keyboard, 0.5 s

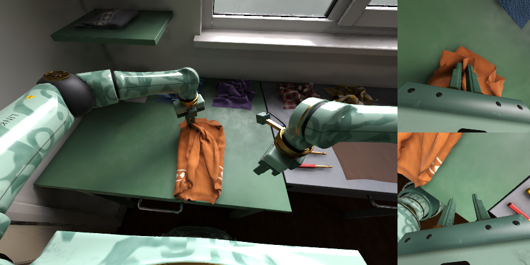R 190 399 159, -11 99 1, 69 6 73, 37. L -36 473 393, 1 100 6, 93 -3 37, 11. Base. Head 3 55. Camera 1263, 0 82 57, 100 0 0

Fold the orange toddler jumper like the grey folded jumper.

L> r2 s1 z11
